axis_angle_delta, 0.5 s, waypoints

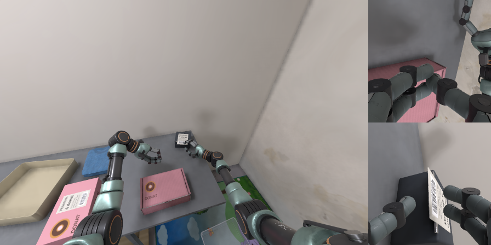R 712 -171 81, 80 58 -19, 29 -9 95, 30, tips 0 -24 146, 12 23 147, -12 23 147. L 592 20 149, -2 -67 -74, 8 -74 67, 0, tips 0 5 145, 12 -4 147, -12 -4 146. Base. Head -14 36. Camera 136 -11 717, 79 -19 -59, -23 -97 1

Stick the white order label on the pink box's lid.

right position: 2.6 1.8 -0.3; rotation: -0.57 0.65 -0.50 0.2; gripper: 3.0; thumb: 0.0 0.0 0.0; index: 0.0 0.0 0.0; middle: 0.0 0.0 0.0
left position: 0.0 0.0 0.0; thumb: 0.0 -0.1 -0.1; index: 0.0 0.2 -0.1; middle: 0.0 0.1 -0.1
